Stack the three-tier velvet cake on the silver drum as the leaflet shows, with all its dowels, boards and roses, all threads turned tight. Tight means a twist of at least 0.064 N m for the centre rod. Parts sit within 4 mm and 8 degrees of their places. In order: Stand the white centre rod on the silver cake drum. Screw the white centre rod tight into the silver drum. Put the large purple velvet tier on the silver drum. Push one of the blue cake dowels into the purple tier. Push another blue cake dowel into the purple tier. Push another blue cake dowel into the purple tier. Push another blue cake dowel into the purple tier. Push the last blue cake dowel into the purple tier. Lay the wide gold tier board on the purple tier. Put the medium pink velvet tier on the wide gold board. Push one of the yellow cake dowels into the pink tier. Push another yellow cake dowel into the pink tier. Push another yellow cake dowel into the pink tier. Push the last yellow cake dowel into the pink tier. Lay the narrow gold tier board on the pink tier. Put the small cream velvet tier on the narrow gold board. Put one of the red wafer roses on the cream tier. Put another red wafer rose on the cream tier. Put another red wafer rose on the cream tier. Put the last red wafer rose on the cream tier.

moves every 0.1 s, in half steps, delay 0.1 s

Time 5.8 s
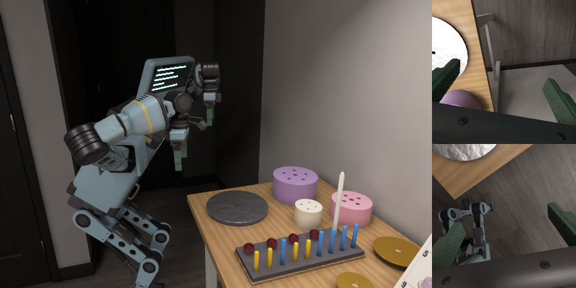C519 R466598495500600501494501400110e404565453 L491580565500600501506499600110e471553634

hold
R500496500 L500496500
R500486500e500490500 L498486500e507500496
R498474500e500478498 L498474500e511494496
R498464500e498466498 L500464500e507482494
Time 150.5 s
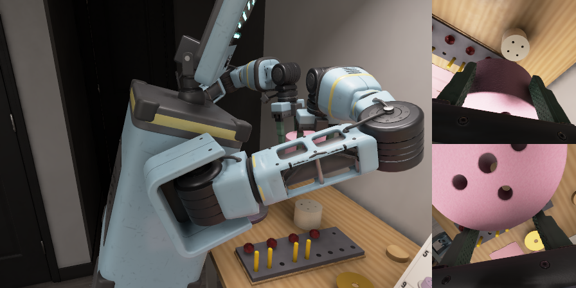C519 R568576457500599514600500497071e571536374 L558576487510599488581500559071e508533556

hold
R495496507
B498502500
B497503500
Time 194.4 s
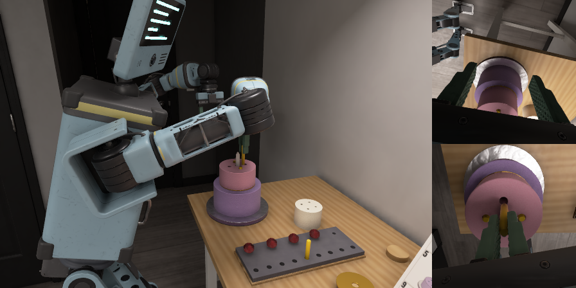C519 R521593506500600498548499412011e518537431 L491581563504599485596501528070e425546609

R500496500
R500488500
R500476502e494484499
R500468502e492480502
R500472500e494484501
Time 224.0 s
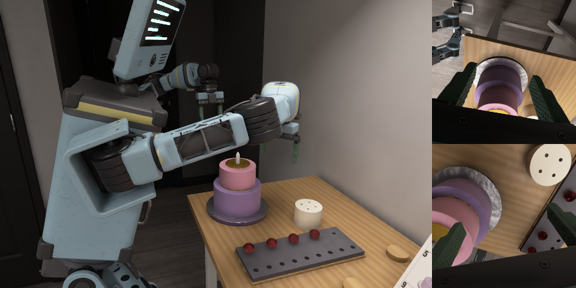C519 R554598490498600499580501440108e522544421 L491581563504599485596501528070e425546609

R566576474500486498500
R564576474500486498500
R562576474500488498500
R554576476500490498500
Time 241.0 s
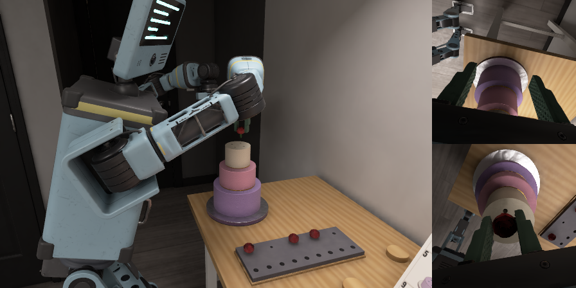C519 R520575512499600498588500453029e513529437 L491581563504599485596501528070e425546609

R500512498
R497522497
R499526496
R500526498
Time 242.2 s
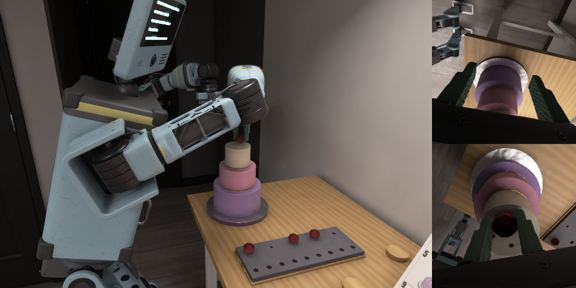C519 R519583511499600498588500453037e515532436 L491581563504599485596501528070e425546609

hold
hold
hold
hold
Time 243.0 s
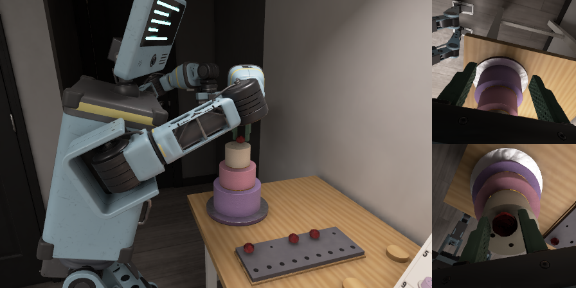C519 R519581511499600498588500453037e514531436 L491581563504599485596501528070e425546609

R465452462e496464462
R449470443e502468444
R444502428e512486430
R460528419e518500421
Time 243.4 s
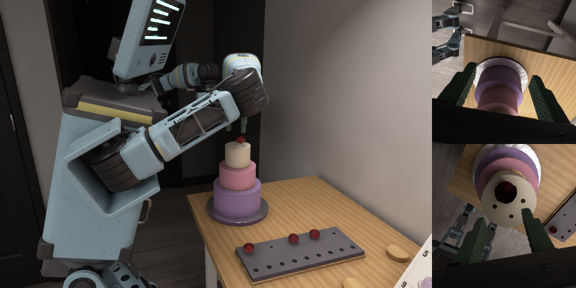C519 R509574499500600498588500453046e515525424 L491581563504599485596501528070e425546609

R480544416
R499558418
R512566424
R517570427
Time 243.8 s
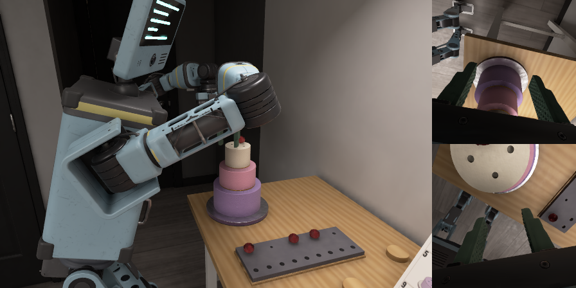C519 R508586482500600498588500453046e519530407 L491581563504599485596501528070e425546609

R519568424500502500500e506532423
R519566424
R519568426
R519570426
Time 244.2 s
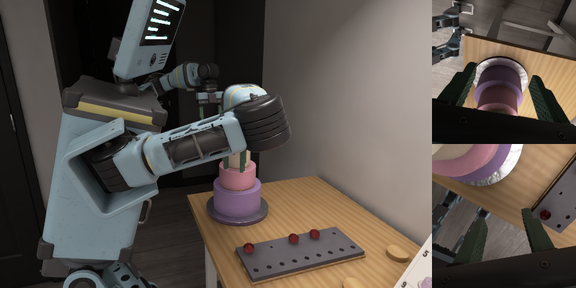C519 R511599467499600499588500452046e520539390 L491581563504599485596501528070e425546609

R519568426
R517566427
R517566427e480536433
R519568424e474532434
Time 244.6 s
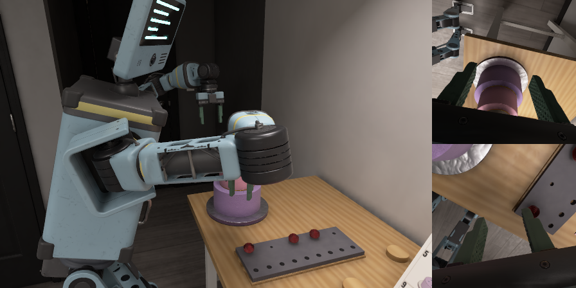C519 R515614451499600499588500452046e516548374 L491581563504599485596501528070e425546609

R517568427e472538436
R516564439e475538450
R512562452498502500500e482532465
R507550474
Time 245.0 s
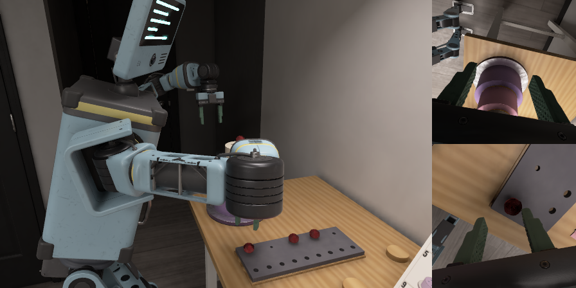C519 R518629436499600499588501452046e511556362 L491580563504599485596501528070e425546609

R500538492500500500500
R502516500
hold
hold
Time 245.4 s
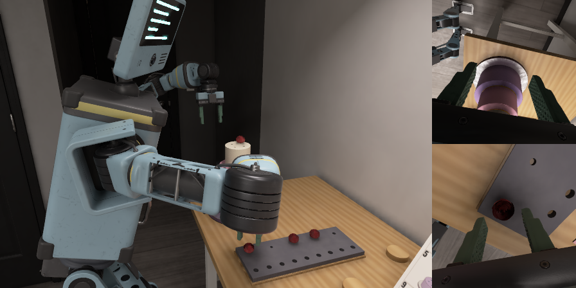C519 R519636434499600499587500452046e511558361 L491581563504599485596501528070e425546609

hold
R498514500
R498530500
R498536500
R500530500
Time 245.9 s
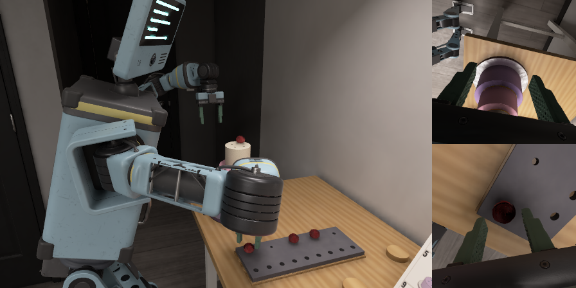C519 R519640434499600499587500452046e512561362 L491581563504599485596501528070e425546609

R500518500
hold
hold
R500498500500500500497
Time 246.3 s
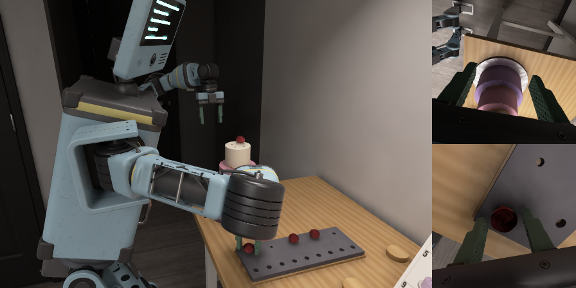C519 R518644434499600499587500451046e512562363 L491581563504599485596501528070e425546609

R500498500500500500496
R500500500500500500497
hold
R500500500500500500497
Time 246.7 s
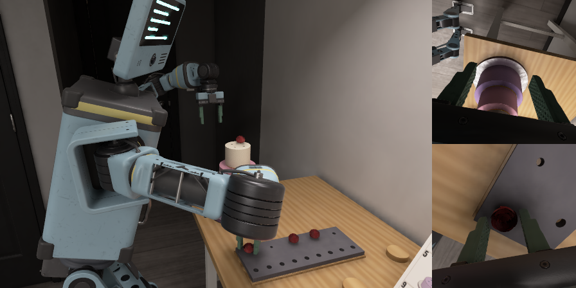C519 R518643434499600499587501451040e512562363 L491581563504599485596501528070e425546609

hold
R500500500500500500497
hold
R500500500500500500497
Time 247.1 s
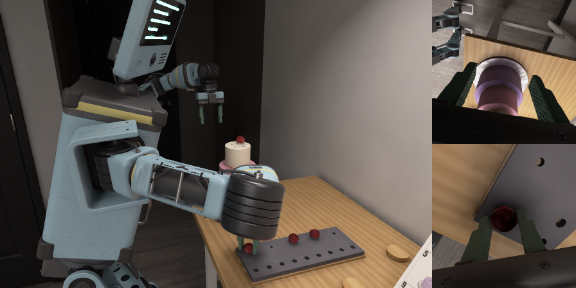C519 R518643434499600499587500451034e512562363 L491581563504599485596501528070e425546609

hold
R500500500500500500497
hold
hold
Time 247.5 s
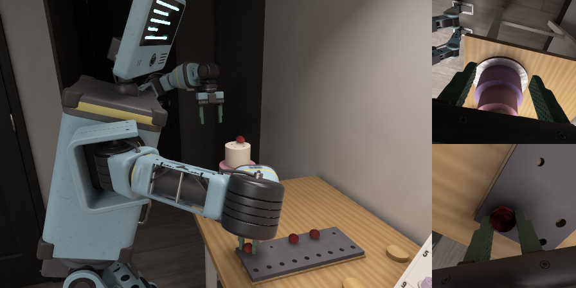C519 R518643434499600499587501451030e512562363 L491581563504599485596501528070e425546609

hold
R500484500
R500464502
R496442511e501468504
R490428522
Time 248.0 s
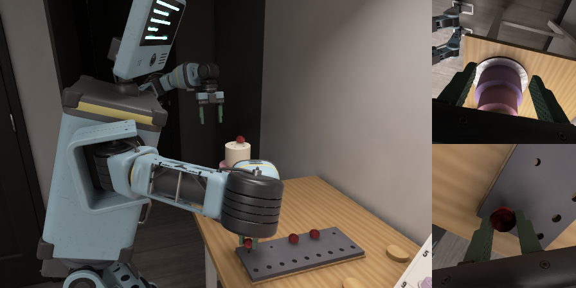C519 R518636435499600499587500451030e512558362 L491581563504599485596501528070e425546609

R484422542
R478420558
R476420562
R475420563e519450561
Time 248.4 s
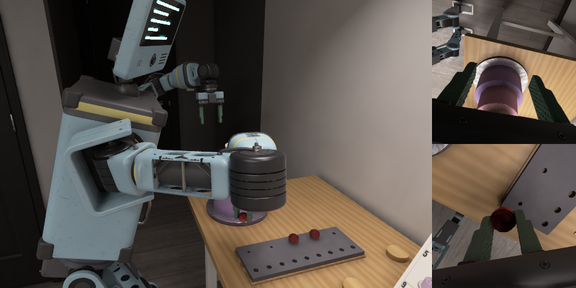C519 R514618446499600498588500452030e516550371 L491581563504599485596501528070e425546609

R475422563500502500500e515446562
R476422562e511448563
R475422563
R476420562
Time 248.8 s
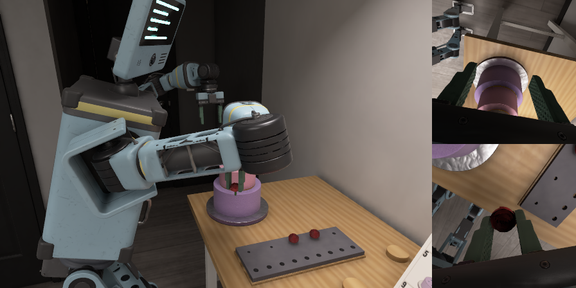C519 R508598462500600498587499451030e518538385 L491581563504599485596501528070e425546609

R475420565
R475422563
R476422562e491452563
R479422564e485452565
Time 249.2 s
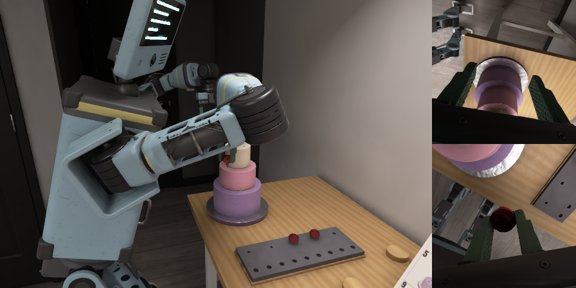C519 R504583474500600498587499451030e517528399 L491581563504599485596501528070e425546609

R488426570e484458569 Le498494500
R503438573500502500500e482466571
R528464576
R549482575
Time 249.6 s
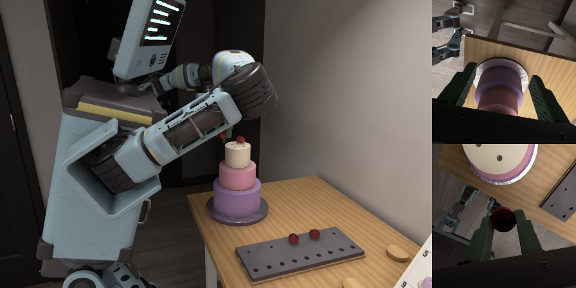C519 R505569490500600498587499450030e514521415 L491580563504599485596501528070e424545609

R549508559
R539520539
R522530518
R507530505
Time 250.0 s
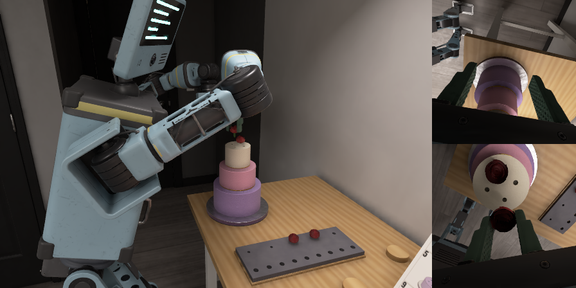C519 R513573499499600498587500450030e515525424 L491581563504599485596501528070e424545609

R500518500
R500506500
hold
hold
R500510498
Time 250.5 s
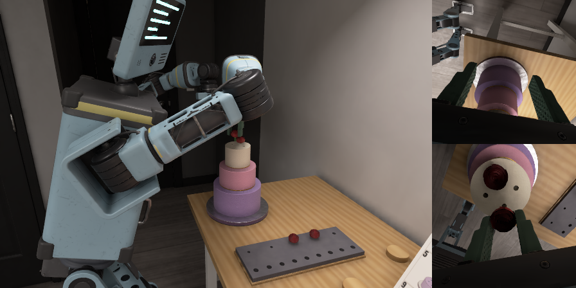C519 R513575500500600498587499450030e515526424 L491581563504599485596501528070e424545609

R499518496
R499522496e503504495
R500520498e501502496 Le500506502
R500518500
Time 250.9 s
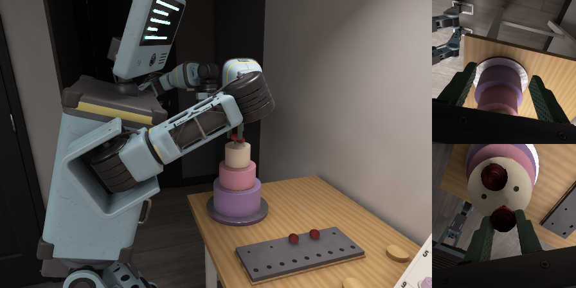C519 R513579499500600498587499450030e516527423 L491581563504599485596501528070e424545609

R500518500
R500516500
R500514500
R500508500
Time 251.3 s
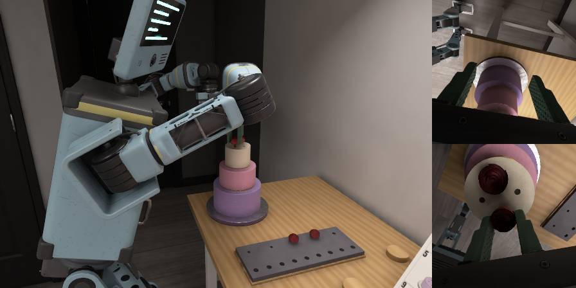C519 R512583499500600498587499450030e517529423 L491581563504599485596501528070e425546609

hold
hold
hold
R500500500500500502507
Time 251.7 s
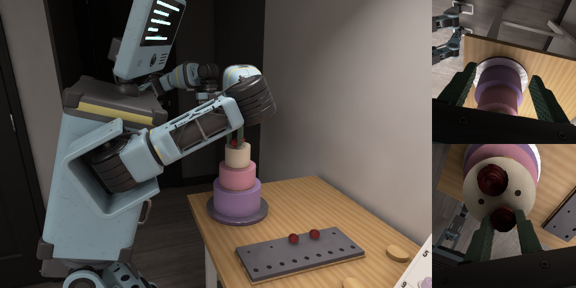C519 R512583499500600498587499450030e517529423 L491581563504599485596501528070e425546609

hold
hold
hold
hold
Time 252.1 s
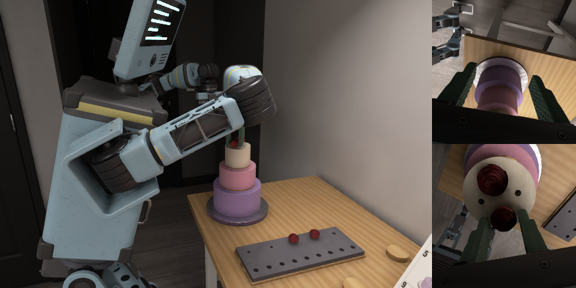C519 R512583499499600498587500450037e517529423 L491581563504599485596501528070e425546609

hold
hold
hold
R500484500
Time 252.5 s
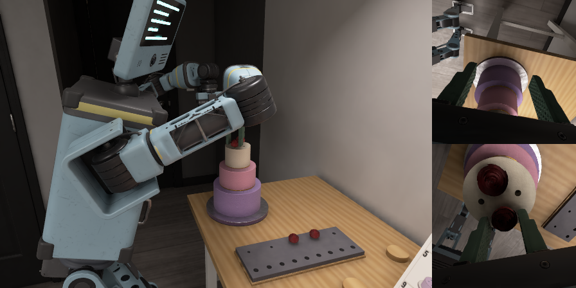C519 R512583499499600498587500450037e517529423 L491581563504599485596501528070e425546609

R503466497500502500509
R515454483500510498500
R527452466500520500500
R539468451500528500500e498484453
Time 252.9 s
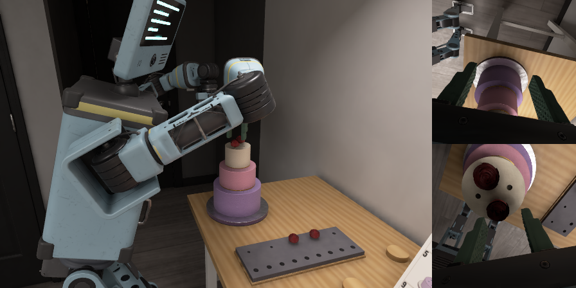C519 R517573494499600498581500441046e516526420 L491581563504599485596501528070e425546609

R549490441500534500500e502492444
R550502438500534500500e504500442
R549508441500534500500e505506446
R544512446500536500500e504508450
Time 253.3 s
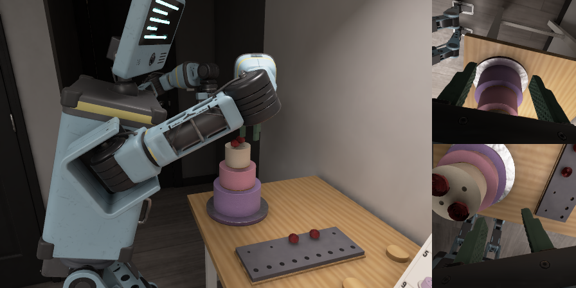C519 R526574482499600499565500424046e517525407 L491581563504599485596501528070e424545609

R542520448498536500500e505510454
R539530451498534500500e503512458
R537538455500534500500e502514461
R532546460500536500500
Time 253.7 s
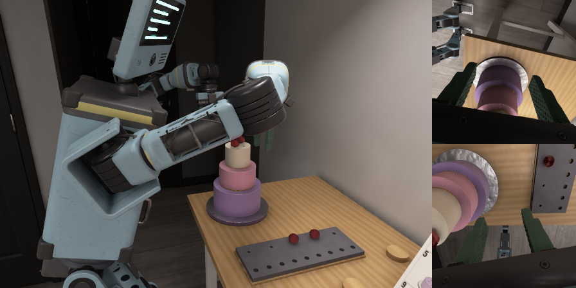C519 R536581470498600499539499408046e517528397 L491581563504599485596501528070e425546609

R529554463500536500500
R527562466500534498500
R526568468500534498500
R526568470500536500500
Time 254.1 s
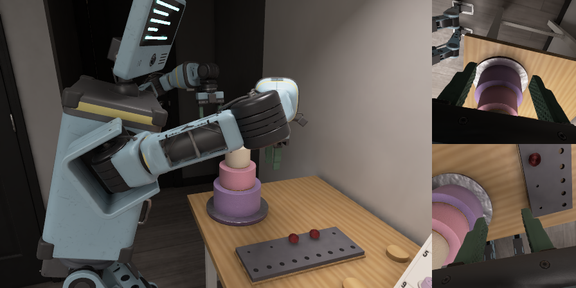C519 R541593463499600499516499401046e519534391 L491581563504599485596501528070e425546609

R526568468500536500500e504524483
R526568468500534500500
R524566468500534500500
R524568468500536500500
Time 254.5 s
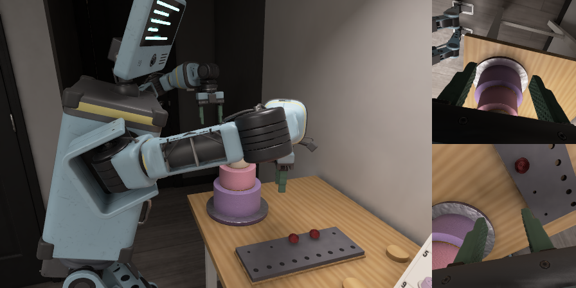C519 R546609456498600499488498401046e520540387 L491581563504599485596501528070e425546609

R526568470500536500500
R526568470500534500500e502524489
R524566470500534498500e502524489
R521566473500530498500e502528489
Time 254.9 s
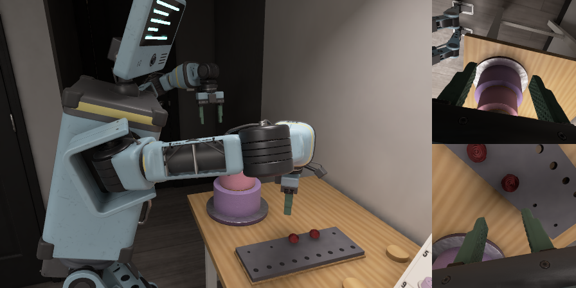C519 R552623450498600499462498408046e520547384 L491580563504599485596500528070e425545609

R516566478500524500500
R512550489
R503538495500504500500
R500518500
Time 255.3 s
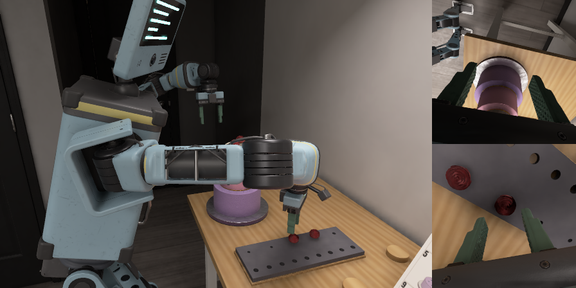C519 R554635446498600499452498413046e521553384 L491581563504599485596501528070e425546609

hold
R500500500
hold
R500502500
R500514498
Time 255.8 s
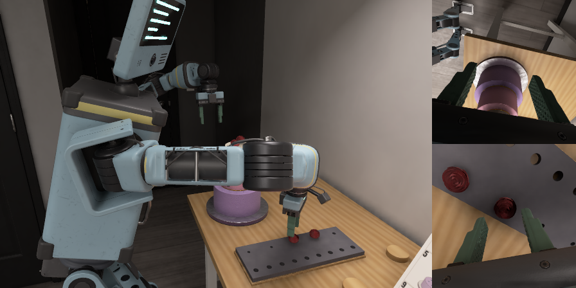C519 R554636447498600499452498413046e521553384 L491581563504599485596501528070e425546609

R499528496
R499534496
R500532498
R500518500
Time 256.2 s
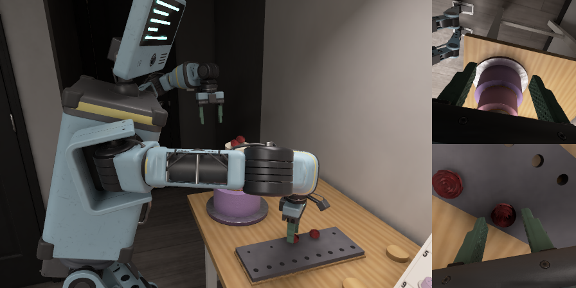C519 R554643446498600499452498413046e522557384 L491581563504599485596501528070e425546609

hold
hold
R500500500500500500497
R500500500500500500496
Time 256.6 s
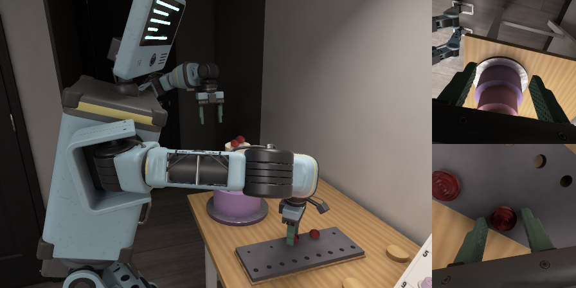C519 R554644446498600499452498413042e522557384 L491581563504599485596501528070e425546609

R500500500500500500497
hold
R500500500500500500497
hold
